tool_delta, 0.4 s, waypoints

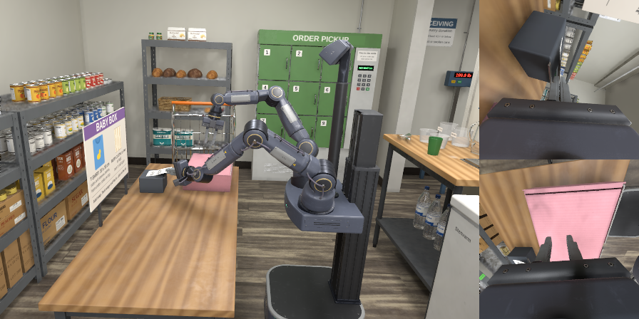R -142 485 1852, -17 98 -14, 99 17 -1, 29. L -310 569 1595, -77 16 62, -21 -98 -1, 0. Base. Camera 666, 1 30 95, 100 -4 0

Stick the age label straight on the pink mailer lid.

R500500500500500501500 L500503500500500500499 B500501500
